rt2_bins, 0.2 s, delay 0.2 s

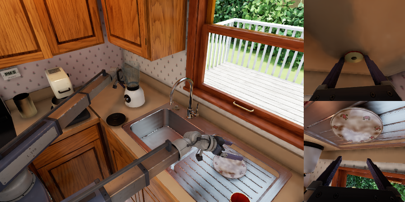R 881 -263 884, 77 -39 -50, 45 89 0, 80. L 885 703 800, 48 23 -85, -44 90 0, 65. Camera 240 -551 1582, 48 68 -55, 80 -60 -5

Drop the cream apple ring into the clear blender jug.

0 128 128 128 128 128 128 0 128 128 128 128 128 128 67
